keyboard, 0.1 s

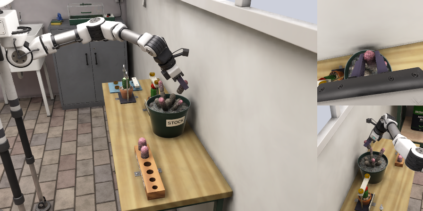R 107 469 1126, 54 81 22, 27 8 -96, 25. Camera 1455, 0 45 89, 100 0 0

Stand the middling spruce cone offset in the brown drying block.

> a11 r6 s18 l2 x1
